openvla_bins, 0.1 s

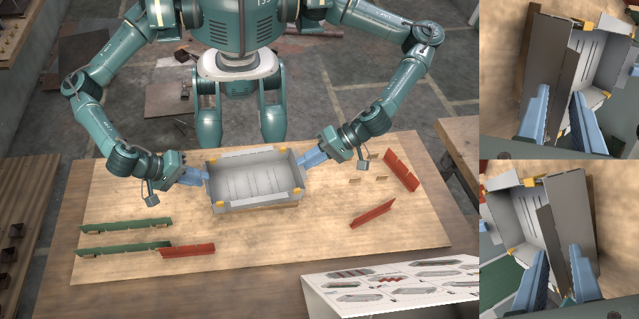R -101 52 879, 79 24 57, -58 58 57, 22. L 173 11 903, -76 50 41, -62 -39 -68, 22. Base. Camera 833, -2 -61 -80

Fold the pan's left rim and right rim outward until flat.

126 126 125 130 123 137 47 130 125 125 133 131 120 47 128 128 128
